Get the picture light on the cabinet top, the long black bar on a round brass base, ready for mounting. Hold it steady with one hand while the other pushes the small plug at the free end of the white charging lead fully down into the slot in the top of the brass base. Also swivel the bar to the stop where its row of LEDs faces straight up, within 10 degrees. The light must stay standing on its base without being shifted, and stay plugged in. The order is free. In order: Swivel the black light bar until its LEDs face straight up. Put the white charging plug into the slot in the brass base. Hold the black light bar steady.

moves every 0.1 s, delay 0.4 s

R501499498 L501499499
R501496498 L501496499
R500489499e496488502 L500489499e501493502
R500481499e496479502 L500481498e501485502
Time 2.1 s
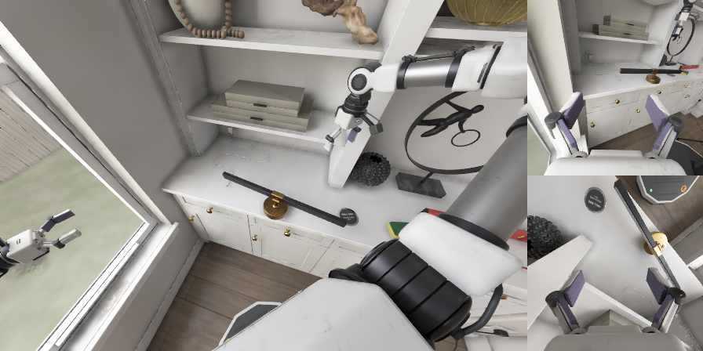C548 R566600374500600500411500454096e611524312 L349631318568507573573492433096e357570247

R501476498e496475502 L501476498e501480502
R501476498e496476502 L501476498e501479502
R501480498e496478503 L501479499e501483503
R501488499e497484504 L500487499e501491504
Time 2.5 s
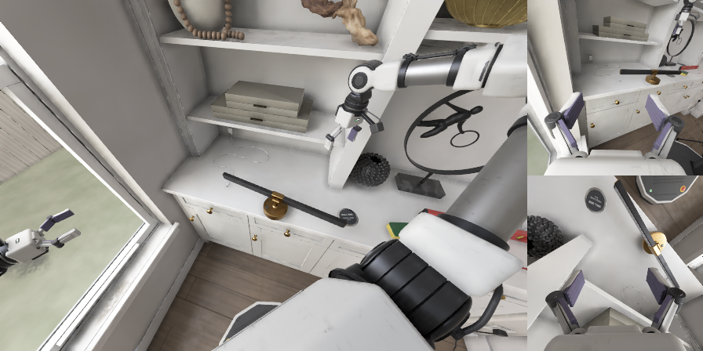C548 R566599374500600500411500454096e611525311 L349630318568507573573492433096e357570246

hold
hold
hold
hold
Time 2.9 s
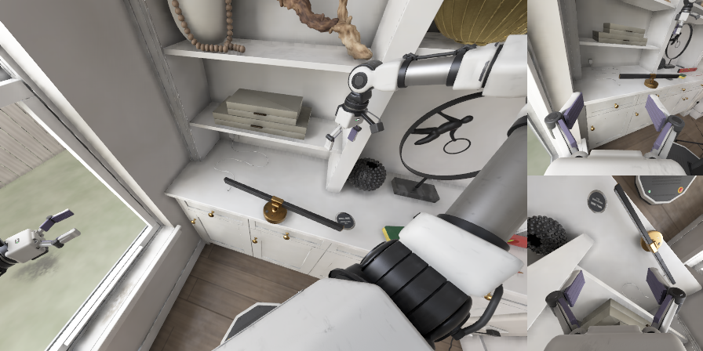C548 R566600374500600500411500454096e611524312 L349630318568507573573492433096e357570247

hold
R491516493502496499460
R481534488503493498460
R477542486504491497460
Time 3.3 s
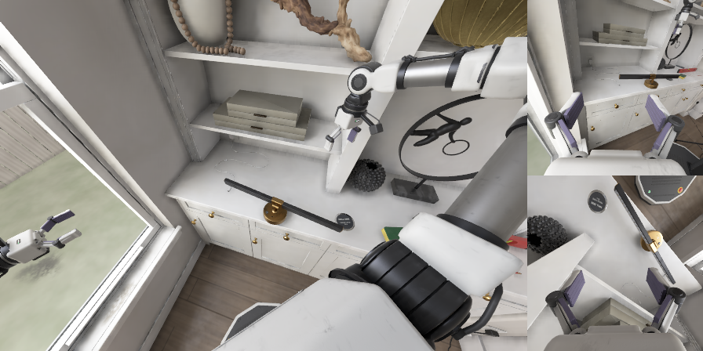C548 R566600374500600500411500454096e611524312 L349631318568507573573491433096e357570247

R476541486504491497479
R477541485504490498500
R477542483504490498500 L501499498
R478541484504490499500
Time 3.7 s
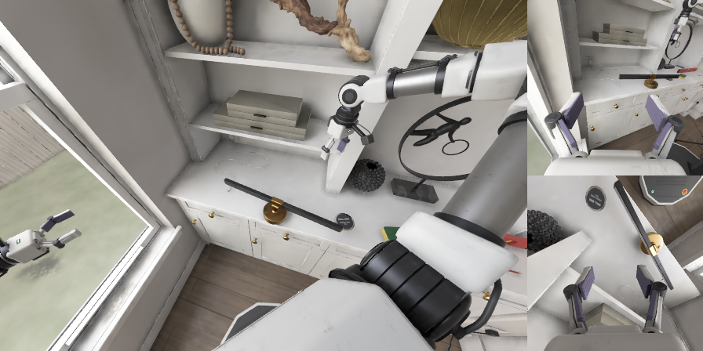C548 R561610371503600503414504449057e608524314 L349631318568507573574492433096e357569247

R477541485504489499500
R477541485503488499500
R476541486502488499500
R475541487501488499500
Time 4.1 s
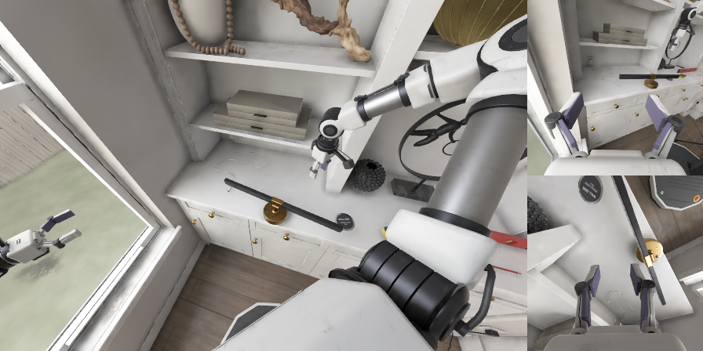C548 R551628366507599509423511437050e596521323 L350631318568507573574492433096e357569247

R474540487500488499500
R473541487500487499500
R473539489500487500500
R476534490499489500500
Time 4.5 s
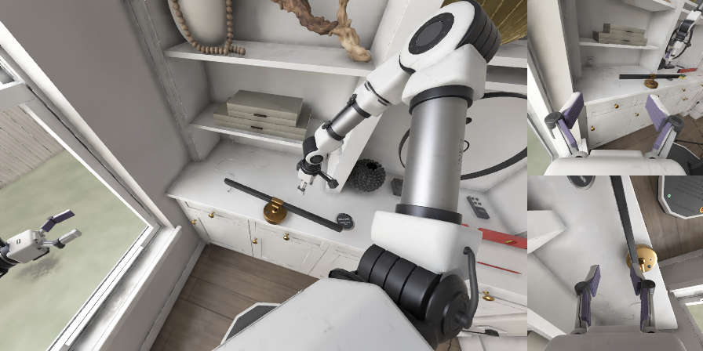C548 R541645361508599514435515426050e573521334 L350631318568507573574492433096e357569247

R482526492499491500500
R490515495
R497507497500498501500
R500502499500499501500
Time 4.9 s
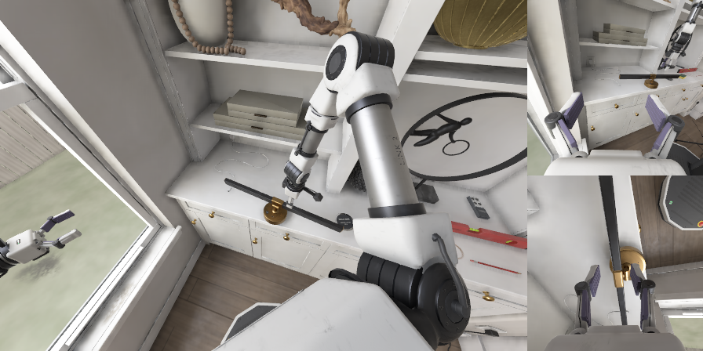C548 R530662356508599515449517415050e544530343 L350631317568507573574492433096e357569246

hold
R501500499
hold
R502502500
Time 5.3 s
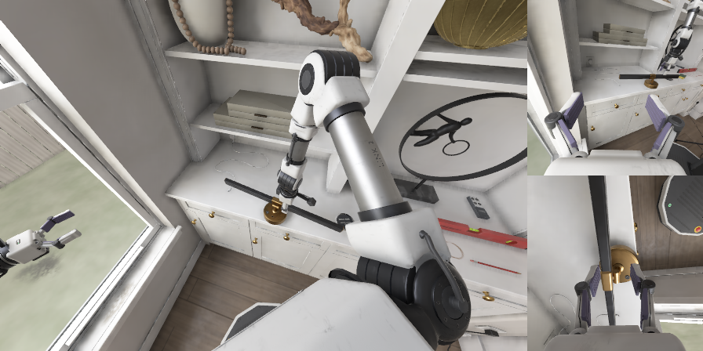C548 R526668355508599515455516412050e532536344 L350631317568507573573492433096e358569246

R506512506
R510522512
R510528514
R508528511500500500500
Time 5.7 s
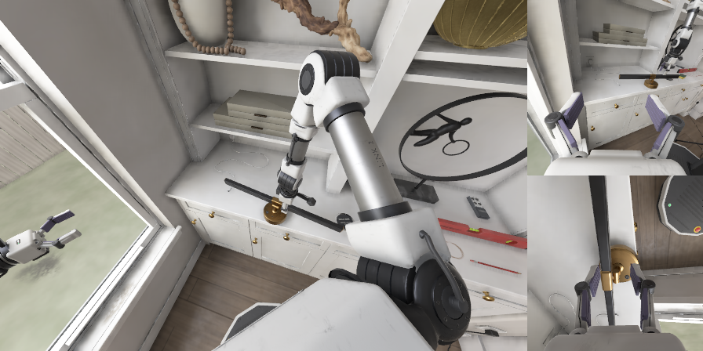C548 R525668355507599514455516412050e532536344 L350631317568507573573492433096e357569246

R506524506
R503517502
R501509500
hold
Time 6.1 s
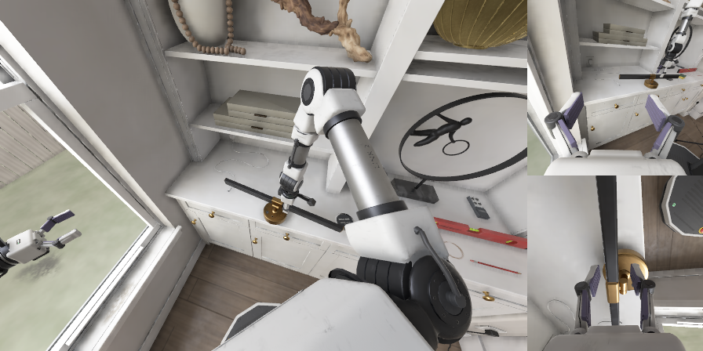C548 R528677360507599514455516412050e535544348 L350631317568507573573492433096e357569246

hold
hold
hold
hold
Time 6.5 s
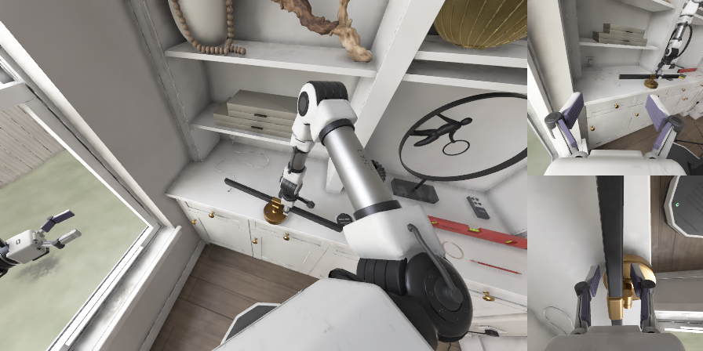C548 R529684362507599514455516412050e534552351 L350631317568507573573492433096e357569246

R502500498
R503500497
hold
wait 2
R501499499500500500460
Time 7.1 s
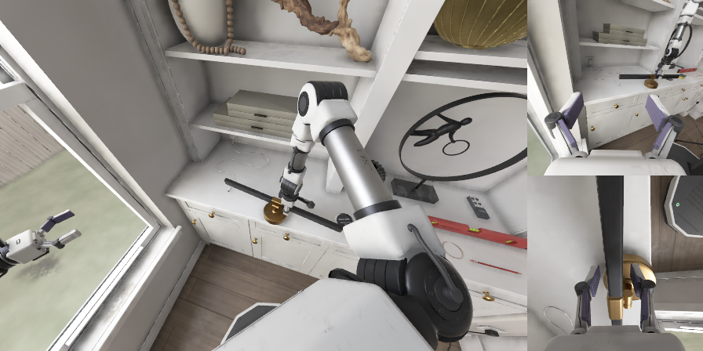C548 R529684362507599514455516412050e535552351 L350631317568507573573492433096e357569246

R501499499500500500460
R501500498500500500460
hold
hold
R501500499500500500461
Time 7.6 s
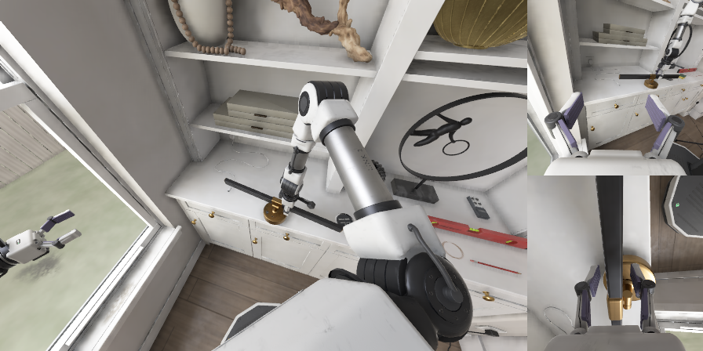C548 R530684362507599514455516412050e535552351 L350631317568507573573492433096e357569246

hold
hold
R501499498504500498500
R501498498510500495500
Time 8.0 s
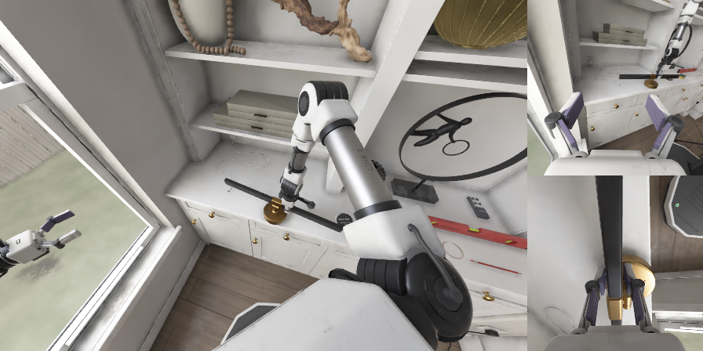C548 R530684361507599514455516412022e535552351 L350631317568507573573492433096e357569246

R501498498515500492500
R500497498517500491500
R500498497518500491500
R500498497518499490500
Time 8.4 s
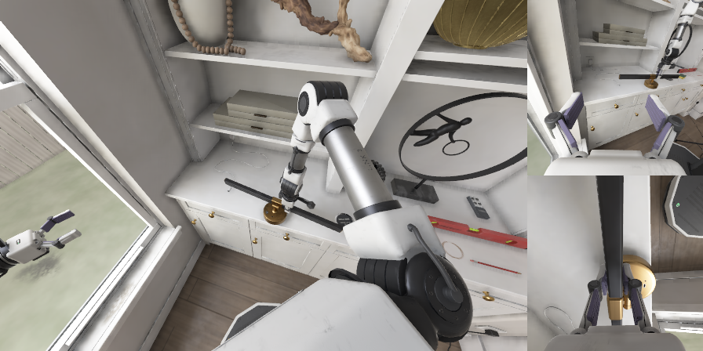C548 R530684361508598516455518412022e534552351 L350631317568507573573492433096e357569246

R500498497517499490500
R500499497516499491500
R500499496517499491500
R500499496517499490500
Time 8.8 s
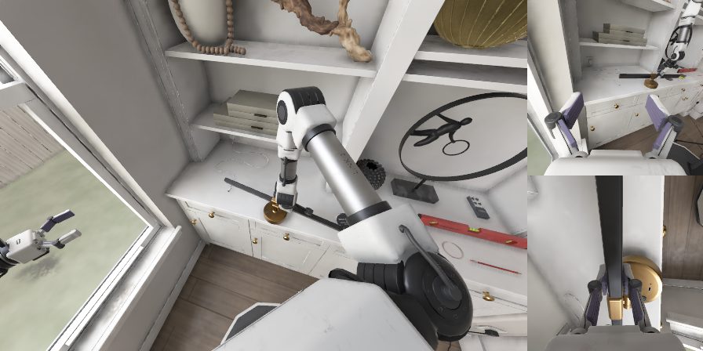C548 R530682361519590539458543420022e519555347 L350631317568507573573492433096e357569246

R500499496517499490500
R500499496517499491500
R500499496517499491500
R500499496517499491500
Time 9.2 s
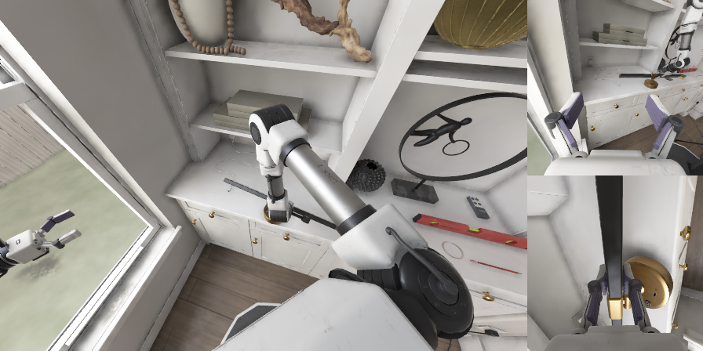C548 R529681361530574560465567434022e503564341 L350631317568507573573492433096e357569246

R500499496517499491500
R499499495516500491500
R499499495517500491500
R499499495517499491500
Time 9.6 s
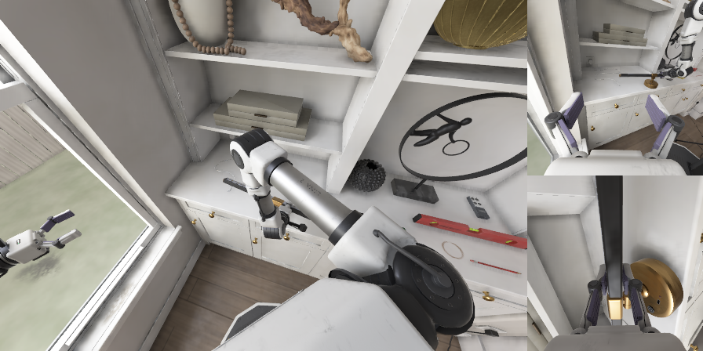C548 R529680360539552576476585454022e492577335 L350631317568507573573492433096e358569247

R499500496517499491500
R499500495517499491500
R500500495513499493500
R501500496506499497500
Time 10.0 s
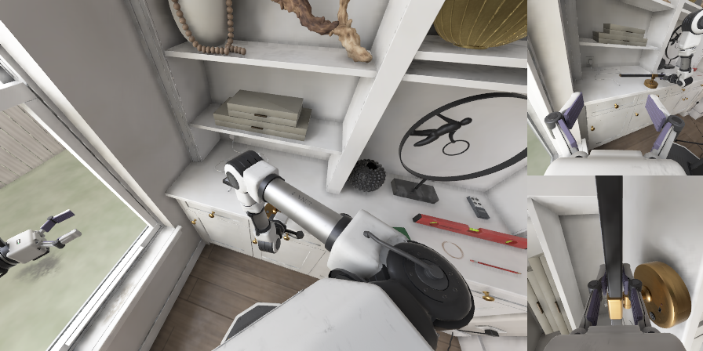C548 R528680358545526586488597477022e489591330 L350631317568507573573492433096e358569247

hold
R501500498
hold
R501500498500499500514
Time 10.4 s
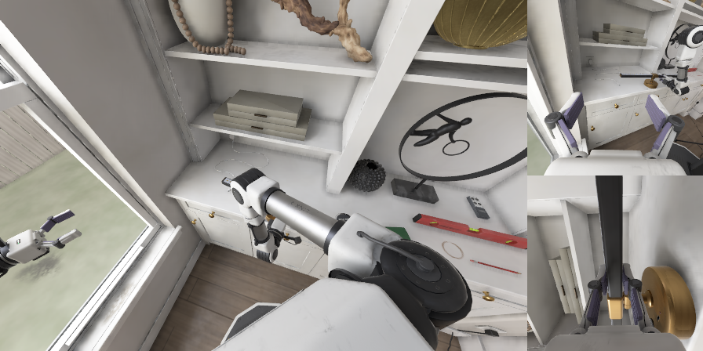C548 R528679357546499589500600501022e491605328 L350631317568507573573492433096e357569246

hold
hold
hold
R496500490499496499500
R487500472499489498500
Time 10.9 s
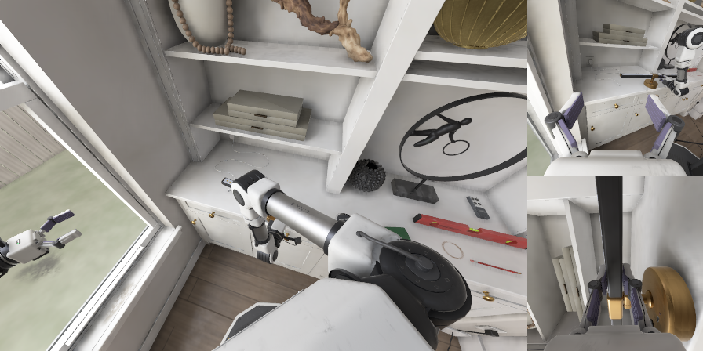C548 R528679357545498589500600502022e491606328 L350631317568507573573492433096e358569246

R483499466498487495500
R486499475497492488500
R492499488496497483500
R496500495495498482500
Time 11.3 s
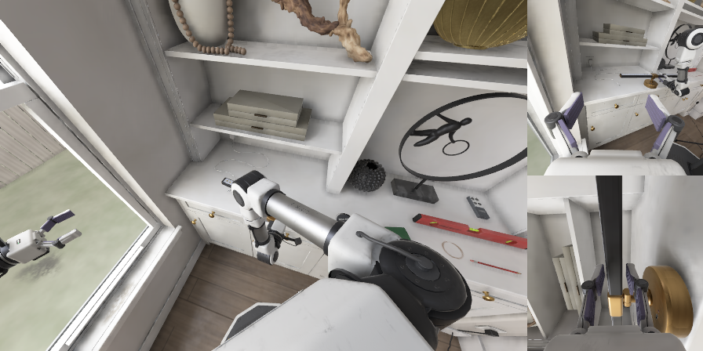C548 R527679355543498590501600501036e490606327 L350631317568507573573492433096e358569247

R497501498494498482500
R497501499494498482500
R497501500495498482500
R497502500495498482500
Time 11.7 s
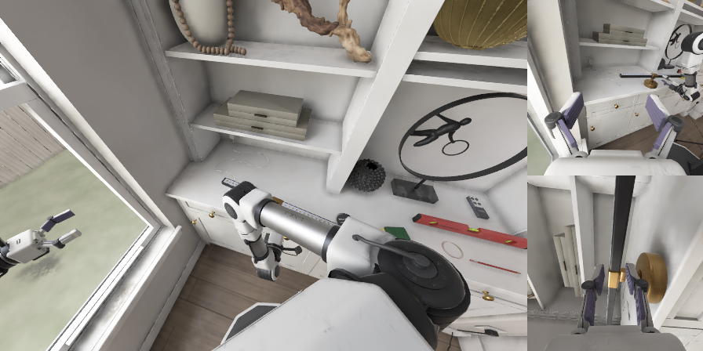C548 R520679346531497595516599497036e485610321 L350631318568507573573492433096e358569247

R496503501495498482500
R494503502494497482500
R492501502495496483500
R491499503495495483500
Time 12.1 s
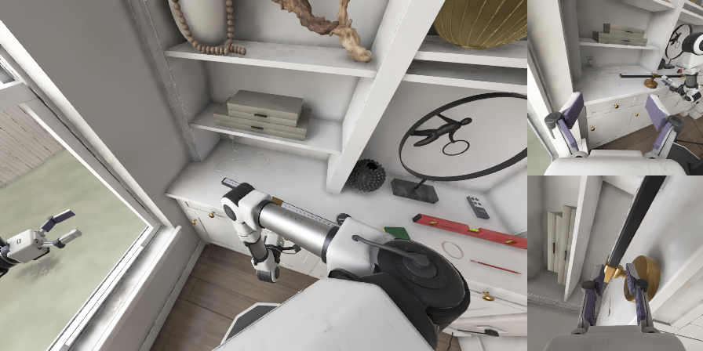C548 R518680345528498596542590490036e485610320 L350631318568507573573492433096e358569247

R489497504495493483500
R488495504496491484500
R486494505496490485500
R484493506495488486500
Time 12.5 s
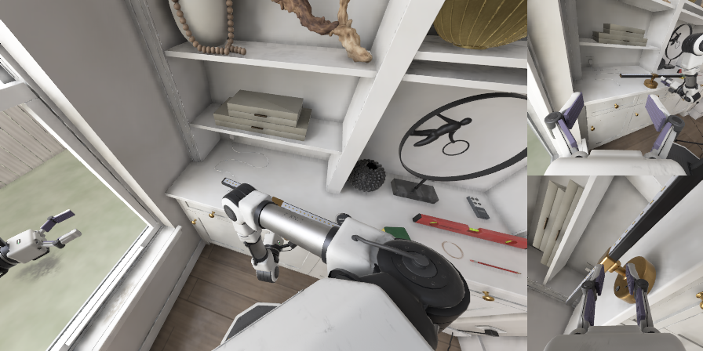C548 R516681346523499597565575485036e485610319 L350631318568507573573492433096e358569247

R479495508495487487500
R474499511495487487500
R468504515494487488500
R462510520493488489500
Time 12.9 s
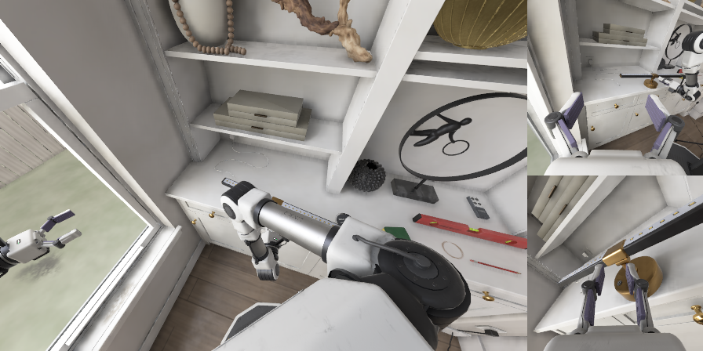C548 R510679348512501599582556490036e484608320 L350631318568507573573492433096e358569247

R458515525494490490500
R457517528494492490500
R459517531494495490500
R461516532495498490500
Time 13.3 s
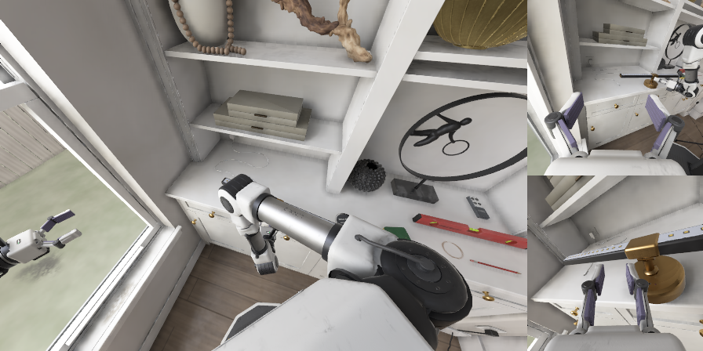C548 R498679353494509599592538502036e483602322 L350631318568507573573492433096e358569247

R462515535495501490500
R464513537494503489500
R465510539492505489500
R466508539490506491500
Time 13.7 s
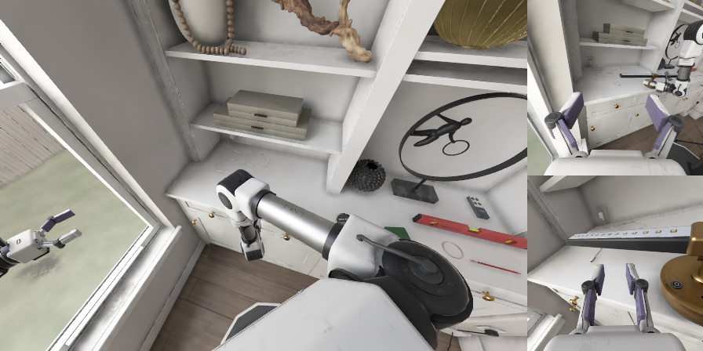C548 R481686365486518597597524509036e483599322 L350631318568507573573492433096e358569247

R468506535490505494500
R472504528490504496500
R481502518491503498500
R490500509
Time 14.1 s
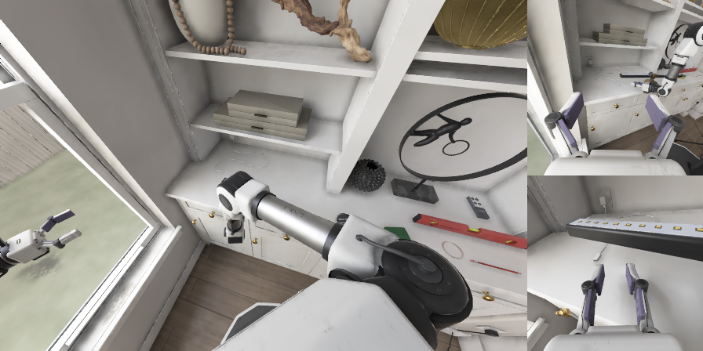C548 R465692381495527596600508503036e483600322 L350631318568507573574492433096e358569247

R498500502
hold
hold
hold
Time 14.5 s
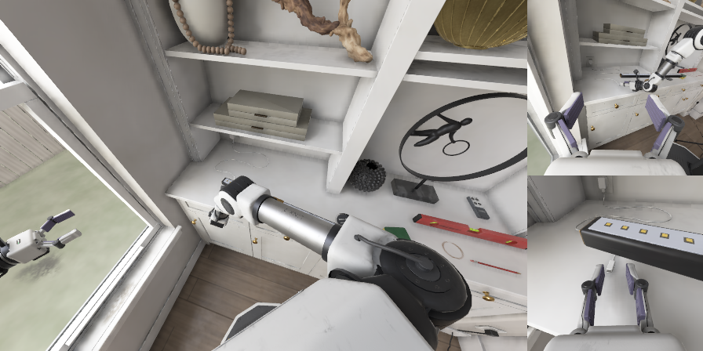C548 R453694393504539592600500496036e484605321 L350631317568507573573492433096e358569246

hold
R502498500
hold
hold
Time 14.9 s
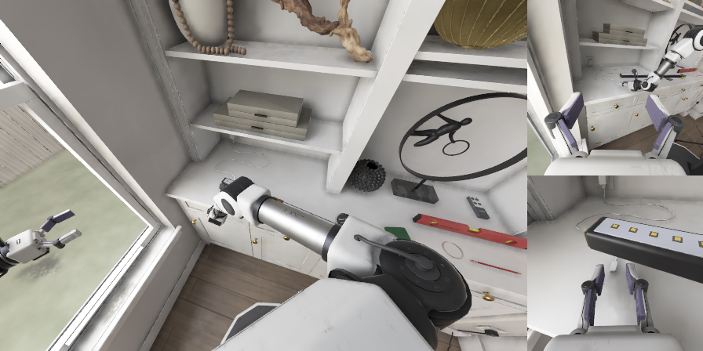C548 R452695394504540591600500496036e484605321 L350631317568507573573492433096e358569246

hold
R502503508498500500500
R501507515496500500500
R502509515496500500500
R502508510497499500500
R502505507498499500500
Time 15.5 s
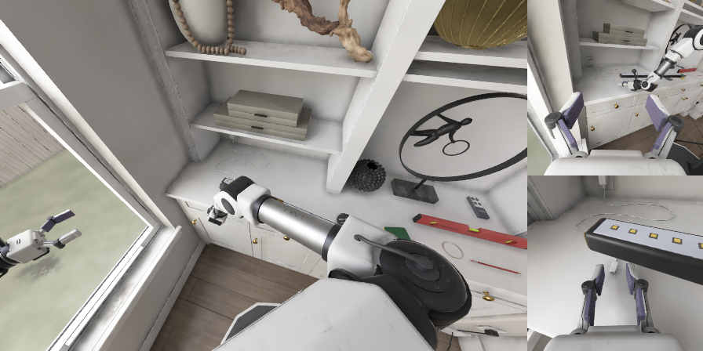C548 R452694394504540591600500496036e484605321 L350631317568507573573492433096e358569246

R502503503
hold
hold
hold
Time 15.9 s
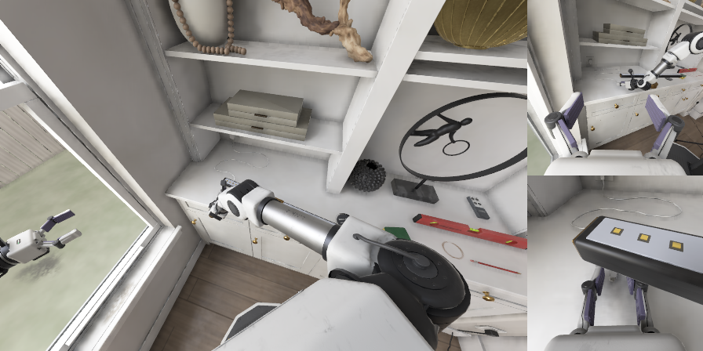C548 R452698400504545589600500496036e488610322 L350631317568507573573492433096e358569246

R502499499
R502499499500500500464
hold
hold
hold
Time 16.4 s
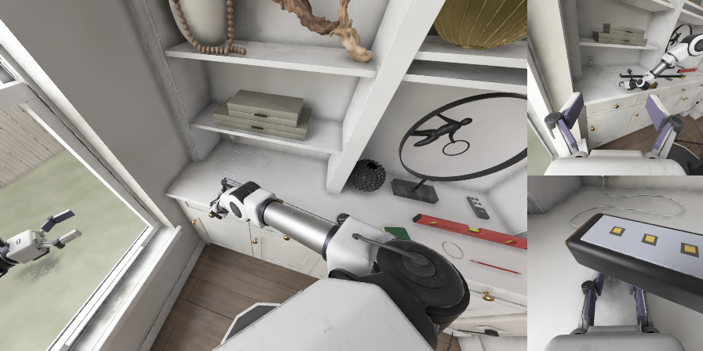C548 R452699402503546589600500496036e489612322 L350631317568507573573492433096e358569246

R502499498
R501498494500499500500
R501497486500497500500
R499495474500491500500
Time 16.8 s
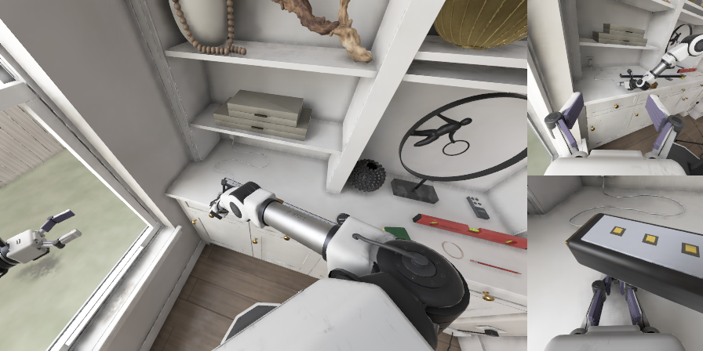C548 R452699402504546589600500496012e489612323 L350631317568507573573492433096e358569247

R498495465500485500500
R498497460500482501500
R497498462500481501500
R498500470500482500500
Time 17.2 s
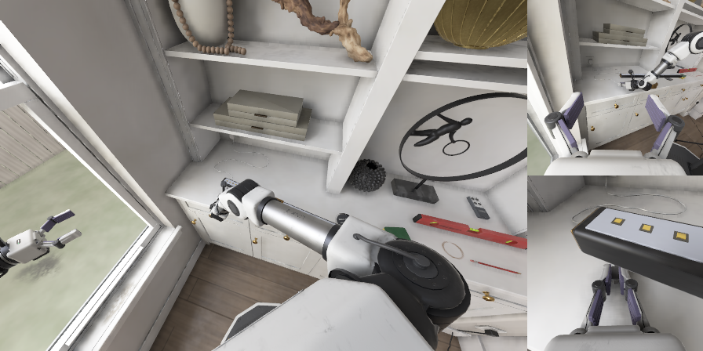C548 R452699398500546589600500500012e487609322 L350631317568507573573492433096e358569246

R498502479500484500500
R499502488500489500500
R500502495
R501501499500498500500
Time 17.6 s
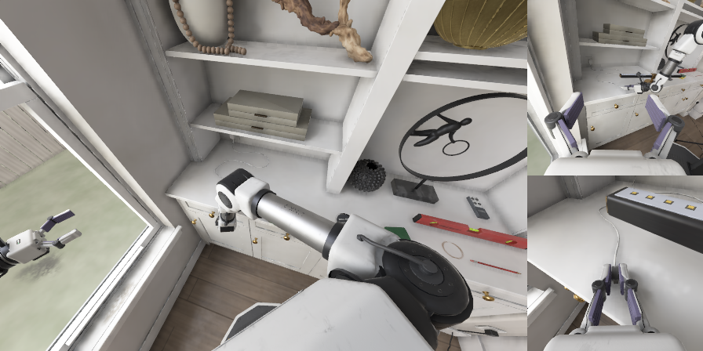C548 R450698382477546586596500526012e483598323 L350631317568507573573492433096e358569247

hold
hold
hold
R502499499500500500520
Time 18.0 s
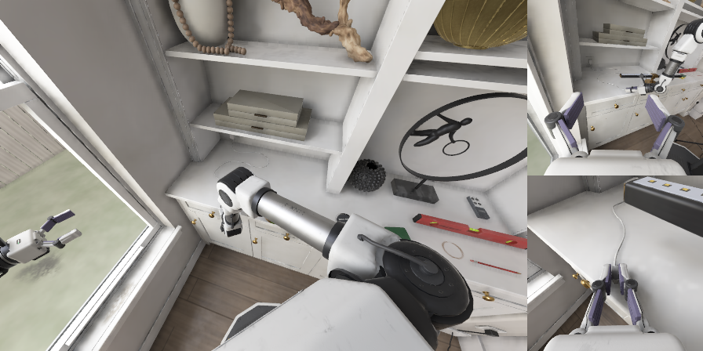C548 R449699377466546582592500538012e483597323 L350631317568507573573492433096e358569247

hold
hold
R501499500
R500494502497501499500
R500485505492501497500
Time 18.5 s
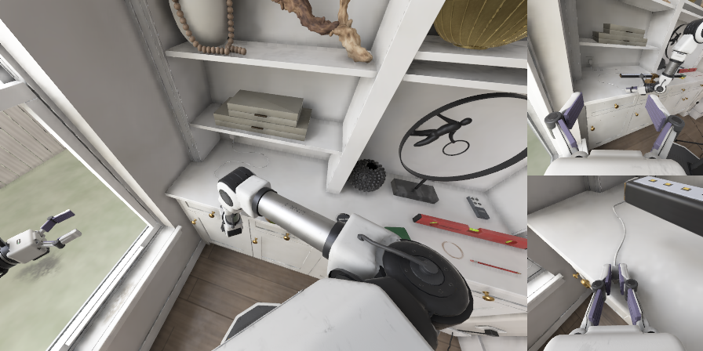C548 R449699377465546582592500539015e484597324 L350631317568507573573492433096e358569247

R499481510489503494500
R498484518488506491500
R495490520488507491500
R493497514488507493500
